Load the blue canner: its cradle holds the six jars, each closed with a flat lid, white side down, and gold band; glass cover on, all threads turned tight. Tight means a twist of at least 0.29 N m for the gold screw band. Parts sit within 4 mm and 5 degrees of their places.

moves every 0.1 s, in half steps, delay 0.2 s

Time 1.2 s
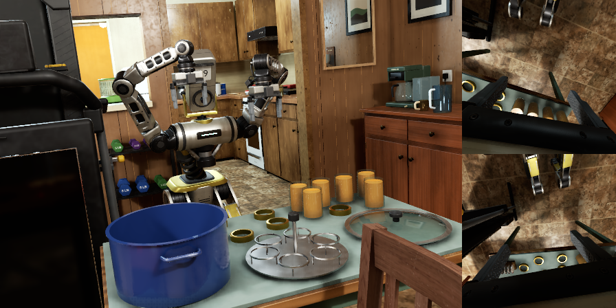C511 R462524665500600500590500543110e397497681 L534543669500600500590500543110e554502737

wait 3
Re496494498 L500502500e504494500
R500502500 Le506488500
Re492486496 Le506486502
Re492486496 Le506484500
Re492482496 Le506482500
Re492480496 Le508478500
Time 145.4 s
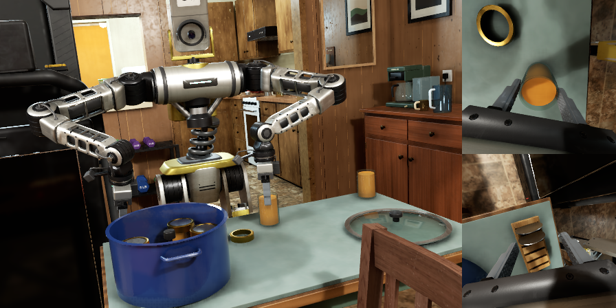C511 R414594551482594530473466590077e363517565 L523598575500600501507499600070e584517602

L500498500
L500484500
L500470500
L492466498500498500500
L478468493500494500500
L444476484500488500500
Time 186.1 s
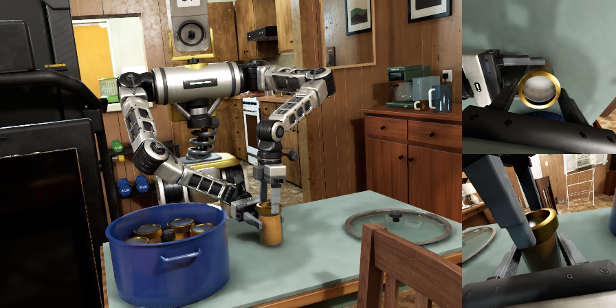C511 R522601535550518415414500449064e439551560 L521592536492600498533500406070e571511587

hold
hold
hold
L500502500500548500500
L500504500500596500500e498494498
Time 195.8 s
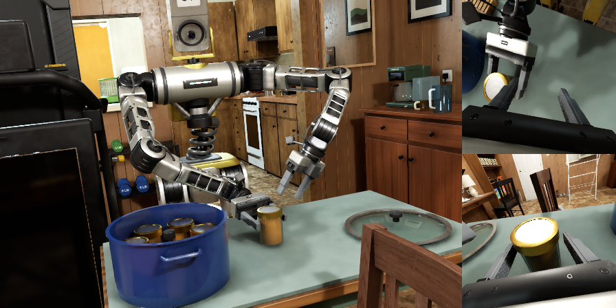C511 R522601535550528418415500448085e437550557 L539590559445584503564540566062e593512616

R498488504565500540500 L581510472521414523500e513502546
R498488504569500542500 L595512467519412525500
R498490506569500542500 L607512463517412525500
R498490508569500542500 L619514466515414524500
R496492508569500540500 L627514466513414522500
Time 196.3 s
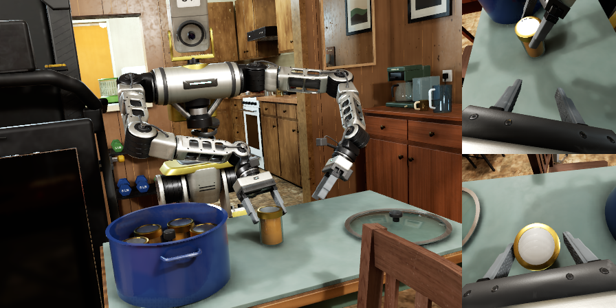C511 R522597535531581450415501448085e436536548 L561592552438573470486528595062e597514629

R498492506565500536500 L629514470509420522500
R498494506557500534500 L629514476507426520500
R498496508543500525500 L625514484505432518500
R498498506530500517500 L614512487504438516500e496510496
R498500500514500508500 L586510493502454510500
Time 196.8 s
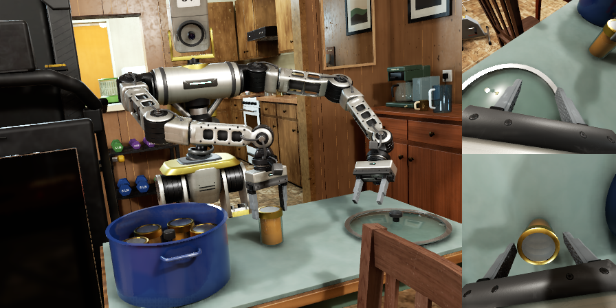C511 R521595536500600503414501449085e450528549 L595596544459566437421508560062e597518635

R500502500504500502469 L556506496500472506500
L526504499500486502500
hold
hold
hold
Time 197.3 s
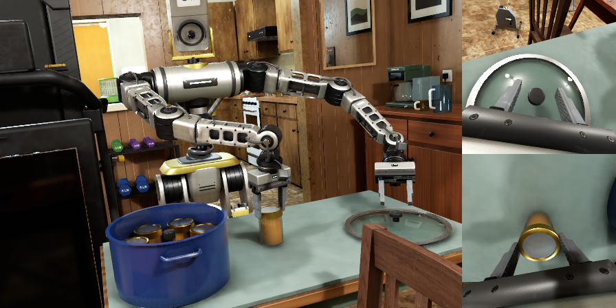C511 R521595537495599513414502449070e457527553 L611598542475564428406501534062e596521634

R498498498 L500500500
R498494498
R500482498
R502466500
R498438496500506500500
R492412490498514502500
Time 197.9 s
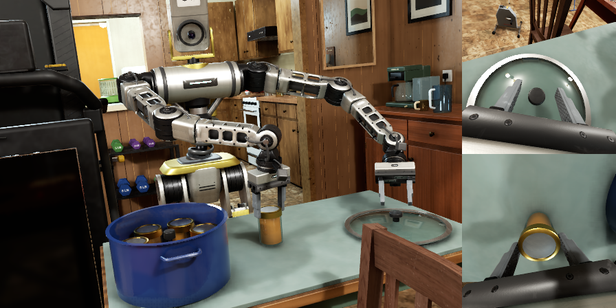C511 R521594537494599513414502449070e456527552 L612598542475565428406501534062e596521634

R483396477496530502500
R473394467494548502500e461450467
R459404451492568502500e451454467
R452416443490582502500e447462470
R446428434490594502500e449466474
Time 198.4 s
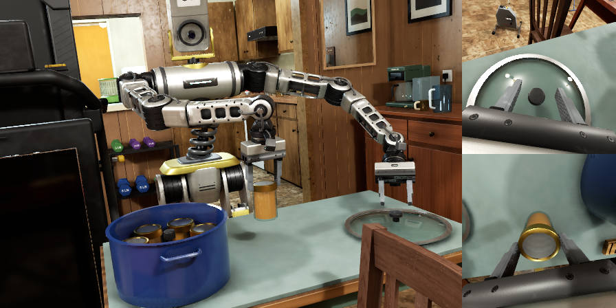C511 R517572532496599511405500469070e450517546 L611598542475564428406501534062e596521634

R442438428490600502500e447472480
R440448426492604500500e451474482
R440456426492604498500
R440466426494604496500
R440474428494604496500
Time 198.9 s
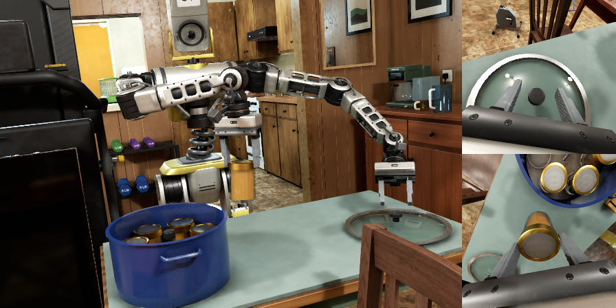C511 R503554515501600503414499551070e436509539 L611598542475565428406501534062e596521634

R438486428496604494500
R440494426496604492500
R440504428498604490500
R442510430498600490500e472502499
R450516440500586490500e480504499
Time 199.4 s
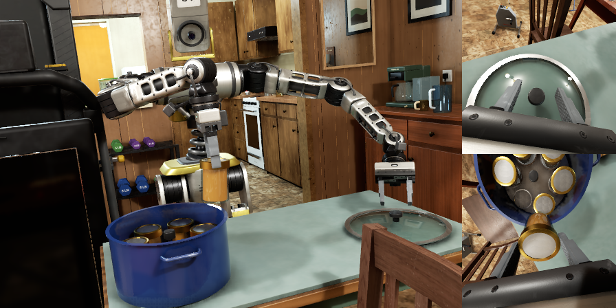C511 R487549495506600495493505600070e425508538 L611598542475565428406501534062e596521634

R459516451500570490500e486506500
R473514467500550492500e494506498
R483508479500530496500e496502500
R492502492500514498500
hold
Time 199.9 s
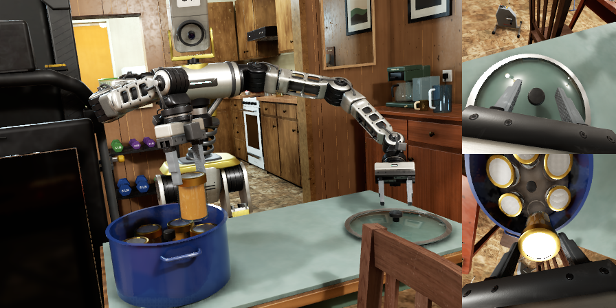C511 R474553481509599490561502579070e420509538 L611598542475565428406501534062e596521634

hold
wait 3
R502494502
hold
hold
hold
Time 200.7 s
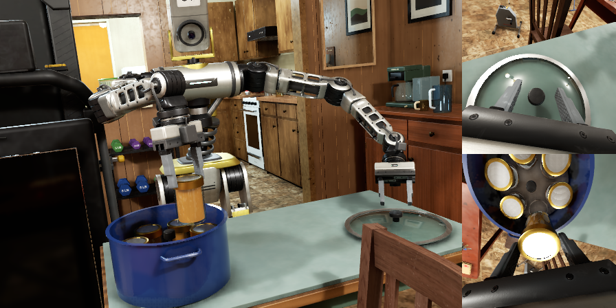C511 R473554479509599490566502575070e420510538 L611598542475565428406501534062e596521634

R498510502
R498528502
R498554500
R500576500
R500590502
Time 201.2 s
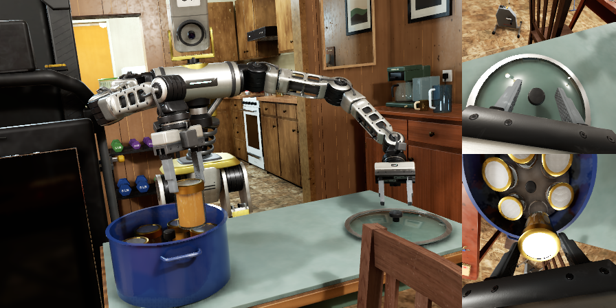C511 R473558480509599489566502575070e419511538 L611598542475565428406501534062e596521634

R498594502500500502500
R498582502
R500566502
R500548502
R500538502
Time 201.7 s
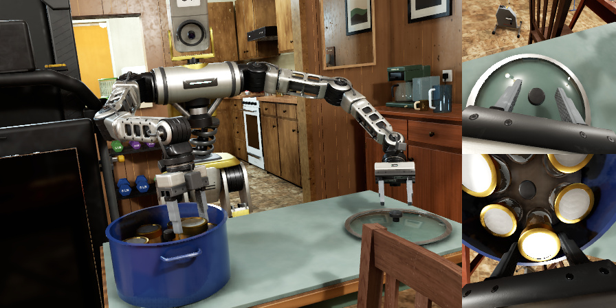C511 R473581480509599490566502575070e421522540 L611598542475565428406501534062e596521634

R500528500
R500522500
R500510500
R500504500500502500510
R500500500500502500508
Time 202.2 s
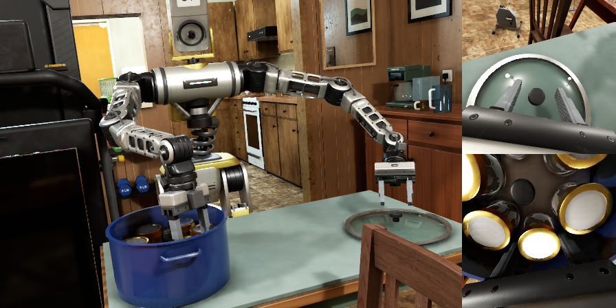C511 R473590480509599490566502575070e424526541 L611598542475565428406501534062e596521634

R500498502500500500500
hold
R498498500
R498486500e492488496
R500464500
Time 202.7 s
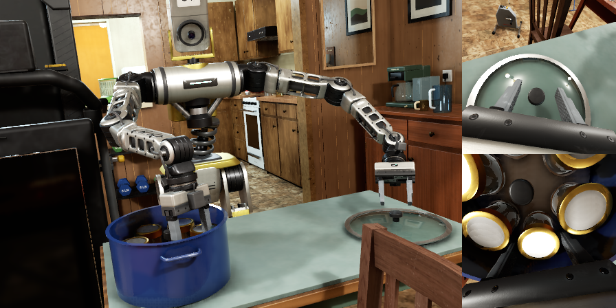C511 R473590480509599489566502575078e424526541 L611598542475565428406501534062e596521634

R500430500
R500402500
R500380498
R500370500
R500366500
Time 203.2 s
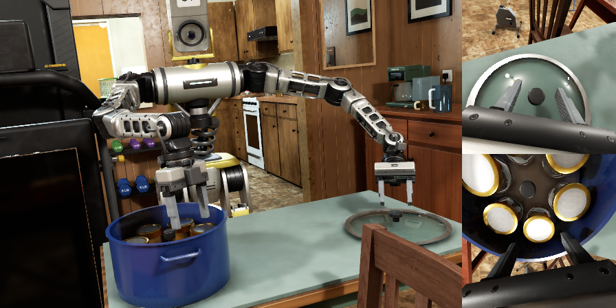C511 R473574480509599489566502575078e420520539 L611598542475565428406501534062e596521634

R500370500e506432492
R500378500e512430494
R500388500
R502418502
R502450500
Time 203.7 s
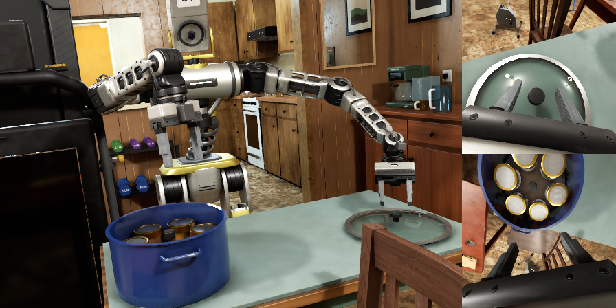C511 R473539480509599489566502575078e420504537 L611598542475565428406501534062e596521634

R500478498
hold
hold
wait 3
R500502500
hold
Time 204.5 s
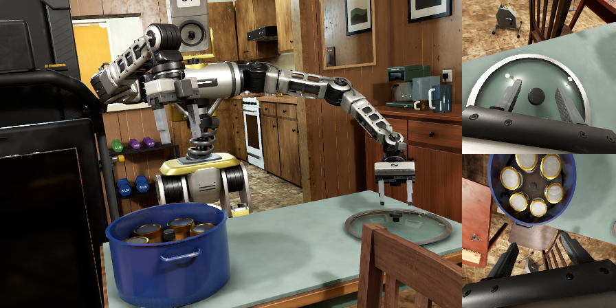C511 R473530480509599490566502575078e423497537 L611598542475565428406501534062e596521634

hold
hold
R488500496 L500510500
R472498491 L500522500500500502500
R447498482 L500536500
R427496476 L500542500500500502500
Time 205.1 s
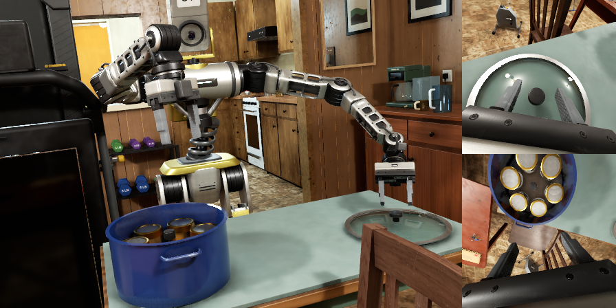C511 R473530480509599489566502575078e423497537 L612598542475565428406502534062e596521634

R417496473 L498538502
R421496474 L500524500
R439496480 L502510500
R462498489
R484500496
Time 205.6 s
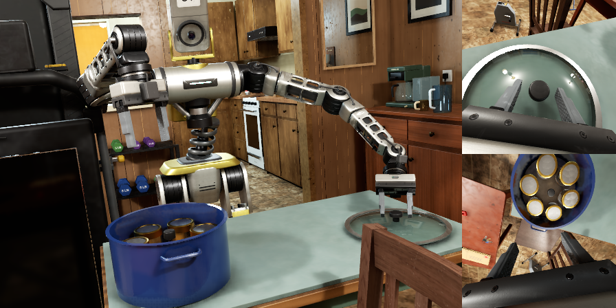C511 R454529474509599490566502575078e413497538 L611607543474564428406500534062e593528630

R496500498
hold
L500500500500498500460
L500500500500498500460
L500500500500500500461
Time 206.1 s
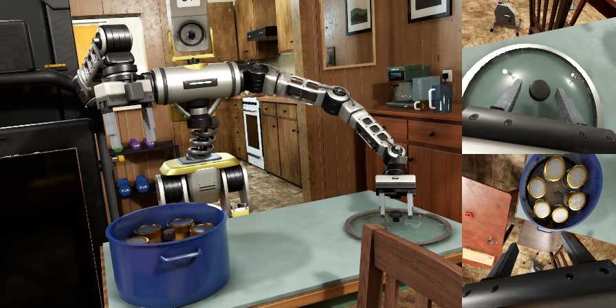C511 R449529472509599490566502575078e411497538 L611607543474564428406500534062e593529630

L502500500
hold
L502498500
L502494500
L502488500
L498478498
L482466489498502500500
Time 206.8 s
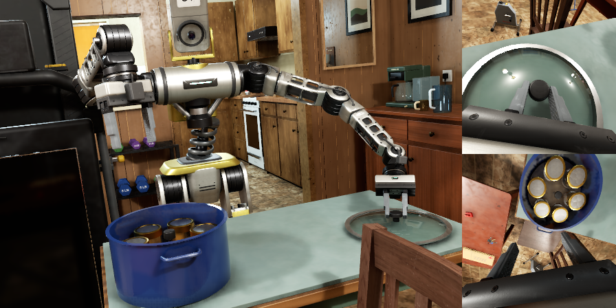C511 R449529472508599490566502575078e411497538 L611607543474564428406500533036e593528630

L465458481498504500500
L441446470500508500500
L423438462500512500500
L413438457498512502500e508456484
L411442457498512502500e505458474
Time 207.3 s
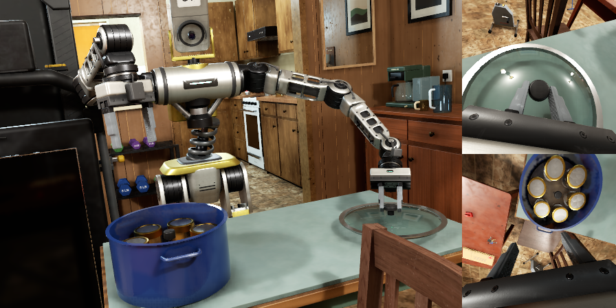C511 R450529472508599490566502575078e411497538 L605600539473565429407500536036e596522632

L409444457500512500500e501458470
L407444457500512500500e497460464
L405446457498512500500e493460458
Re500498500 L405448459498512500500e489462456
Re500498500 L405450461500512500500e485464452
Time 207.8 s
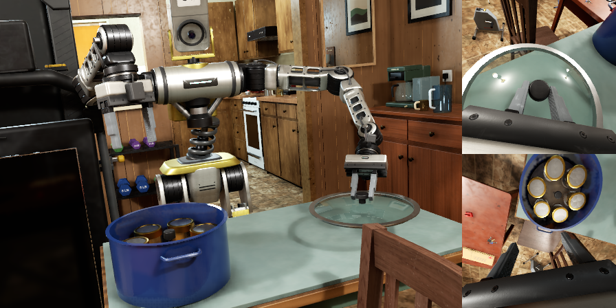C511 R449529472508599490566502575078e411497538 L581586528465566433411500546036e596510625

L403452461500512500500
L401454461498514500500
L401456463498514500500
L401460465500512502500
L399462467500512502500
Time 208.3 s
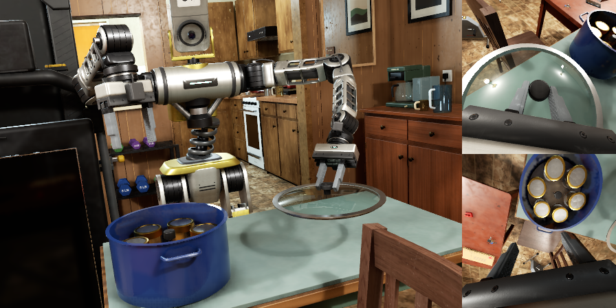C511 R449529472508599490566502575078e411496538 L555574517458566437417500556036e592500612

L397466467500512500500
L397466467498512500500
L397468469498514500500
L395472473498514502500
L395474473498512502500
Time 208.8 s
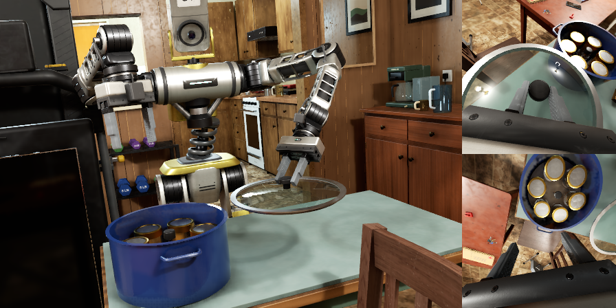C511 R449529472508599490566502575078e411496538 L528565508451566443424500565036e580492596

L393476473498512502500
L393478475498512500500
L393484477498514500500
L393486479498514502500e423502460
L393488479498512502500e423510464
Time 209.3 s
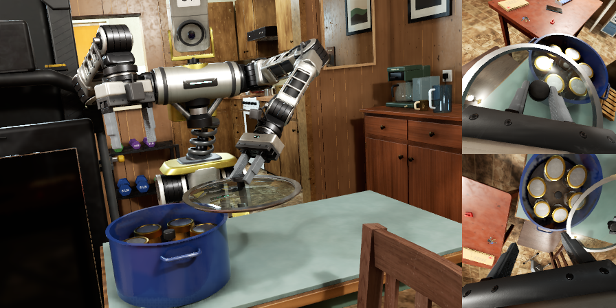C511 R449529472508599490566502575078e411496538 L499560500445566449432500573036e563489582

L391492481498512502500e423522468
L392498483498512502500
L398512485498512502500
L412524487498510502500
L444532494498506502500
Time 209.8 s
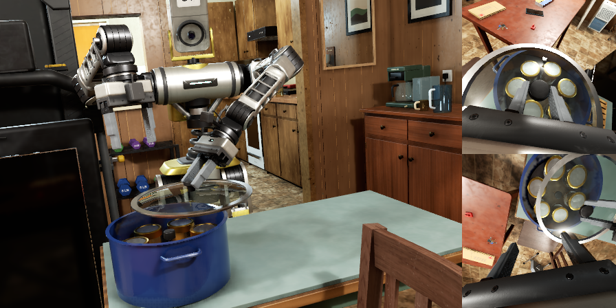C511 R449529472508599490566502575078e411496538 L469559495438565456442500581036e542494573

L478530497
L498516498
L502502500
hold
L502498502
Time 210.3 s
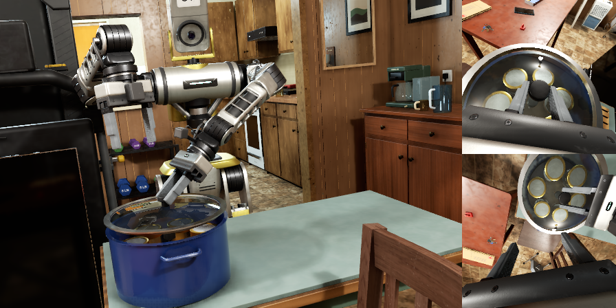C511 R449529472508599490566502575078e411496538 L456566493435564458446500584036e530504571

hold
hold
R500498502
hold
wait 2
L500502502500500500500
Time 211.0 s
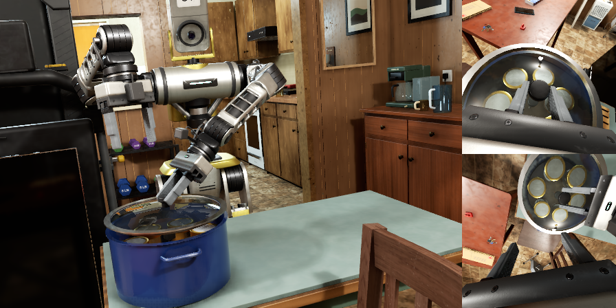C511 R449529472509599490566502575078e411496538 L456566493436564458446500584036e530504571

L500510502
L500518502
L502520500500500500500
L502516500
R500498502 L502512502
hold
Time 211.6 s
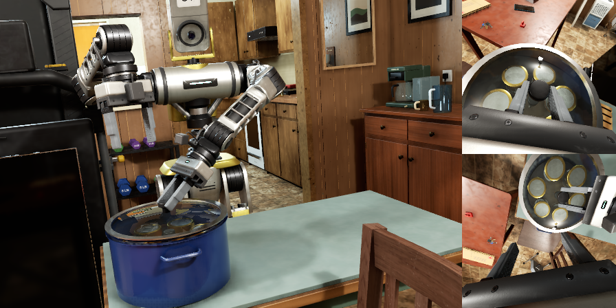C511 R449529472509599490566502575078e411496538 L456570493436565458446500584036e529507571

L500502500500500500521
hold
hold
hold
L502500500
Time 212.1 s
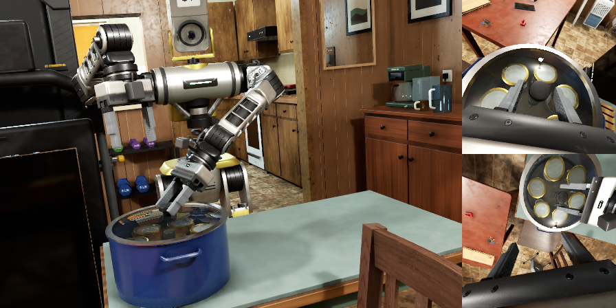C511 R449528472509599489566502575078e411496538 L456572493436565458445500584057e528509571

L500490500
L500474502
L502458506
L506446510
L509436522
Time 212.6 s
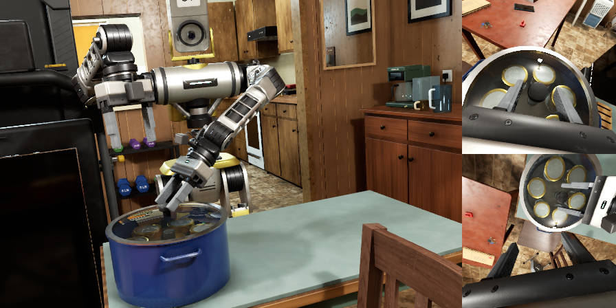C511 R449529472509599490566502575078e411496538 L456568493436565459446500584057e529507571

L513434532502500500536
L513446528
L507466518
L504484508500500500500
hold
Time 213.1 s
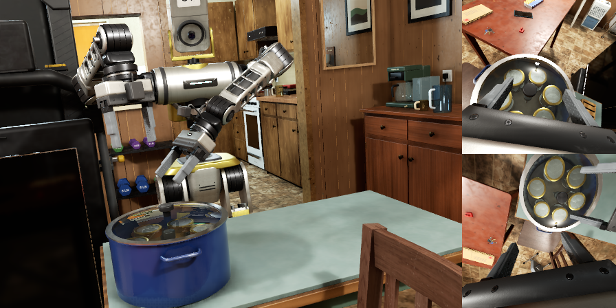C511 R449528472509599489566502575078e411496538 L459553499436565459445499584093e536490573

hold
hold
hold
hold
hold
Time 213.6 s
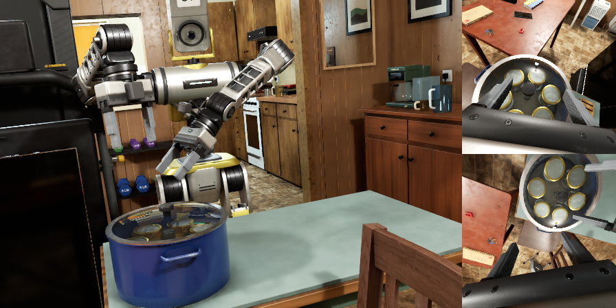C511 R449528472509599490566502575078e411496538 L459552500436565459445500584093e537488573

hold
hold
hold
hold
hold
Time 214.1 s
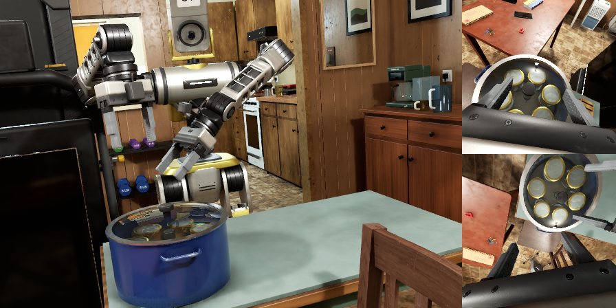C511 R449528472509599490566502575078e411496538 L459552500436565459445500584093e537488573

done
